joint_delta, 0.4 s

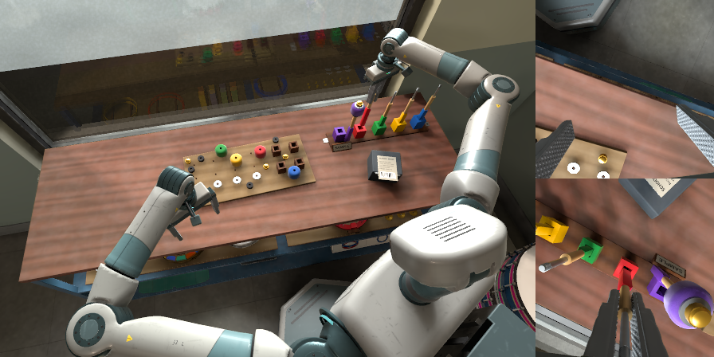R joints 103 71 -102 84 -86 91 -159, 576 -596 239, 0 0 -100, 14 99 0, 14. L joints 93 46 -86 110 -86 95 -115, 570 234 253, 0 0 -100, 0 100 0, 128. Torso joints 726. Base. Camera 143 285 1176, 39 -30 -87, -63 -77 -1

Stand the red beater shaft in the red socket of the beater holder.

R494499498501499494498486 B500500500
